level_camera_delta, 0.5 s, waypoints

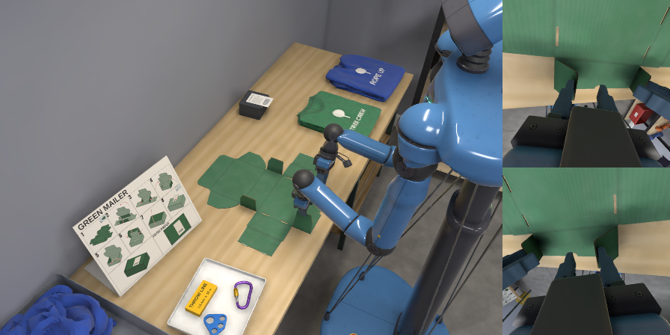R 284 1369 1321, -15 95 -28, 46 31 83, 42. L 217 1368 1195, 14 95 28, 45 -31 84, 42. Base. Camera 2230, 0 70 72, 100 -1 0

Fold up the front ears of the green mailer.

R484550474503500499499 L514550527497500501499 B500501500
